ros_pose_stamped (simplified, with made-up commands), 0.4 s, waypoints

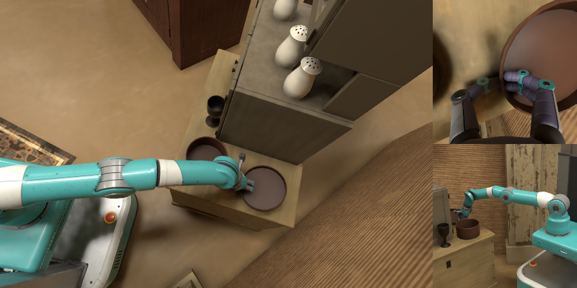R 250 -629 15, 14 -41 -90, -16 -91 39, 2, tips 0 -11 108, 10 5 109, -10 6 109. Camera 35 -471 823, 40 -5 -92, 16 -98 12
pose: {position: {x: 0.2499, y: -0.6293, z: 0.0155}, orientation: {x: 0.972, y: -0.065, z: 0.085, w: 0.207}}
gripper: {position: 0.0019}
thumb: {thumb_x: 0.0000, thumb_y: -0.0106, thumb_z: 0.1076}
index: {index_x: 0.0097, index_y: 0.0052, index_z: 0.1085}
middle: {middle_x: -0.0097, middle_y: 0.0060, middle_z: 0.1094}

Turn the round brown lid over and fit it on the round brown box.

pose: {position: {x: 0.2577, y: -0.6124, z: 0.0701}, orientation: {x: 0.973, y: -0.087, z: 0.084, w: 0.196}}
gripper: {position: 0.0000}
thumb: {thumb_x: 0.0000, thumb_y: 0.0040, thumb_z: 0.0969}
index: {index_x: 0.0097, index_y: -0.0053, index_z: 0.1018}
middle: {middle_x: -0.0097, middle_y: -0.0073, middle_z: 0.1002}
